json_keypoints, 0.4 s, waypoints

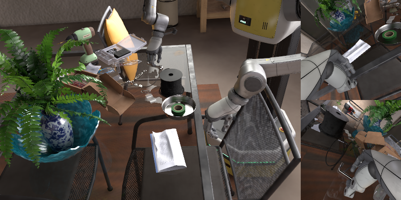R 407 -384 734, -1 0 -100, 95 30 -1, 14, tips 16 30 122, 18 72 123, 7 47 80, -11 43 71. L 689 240 838, -10 8 -99, -77 63 13, 17, tips 16 -34 134, 25 -67 136, 7 -67 136, -11 -67 131. Camera 1313 649 1554, -50 -61 -61, -73 67 -8
{"right": {"points": [408.0, -384.7, 853.6, 391.0, -389.4, 733.7, 423.3, -379.3, 733.5], "thumb": [16.2, 29.5, 122.1], "index": [17.8, 72.2, 123.3], "middle": [6.9, 46.8, 79.9], "ring": [-10.7, 43.2, 71.4]}, "left": {"points": [700.4, 230.7, 957.4, 674.6, 251.9, 840.7, 702.9, 228.7, 836.1], "thumb": [15.8, -33.9, 133.9], "index": [24.7, -67.0, 135.7], "middle": [6.6, -67.0, 135.7], "ring": [-11.2, -67.1, 131.4]}}

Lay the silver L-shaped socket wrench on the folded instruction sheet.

{"right": {"points": [408.3, -384.6, 846.9, 392.4, -389.3, 727.0, 422.8, -379.8, 726.8], "thumb": [16.2, 32.0, 122.1], "index": [17.7, 70.3, 123.3], "middle": [6.9, 47.2, 80.0], "ring": [-10.7, 43.2, 71.8]}, "left": {"points": [700.4, 230.8, 957.6, 674.7, 251.9, 840.8, 702.7, 228.9, 836.2], "thumb": [15.4, -33.5, 133.9], "index": [24.8, -66.8, 135.2], "middle": [6.6, -67.2, 134.9], "ring": [-11.7, -66.8, 131.4]}}
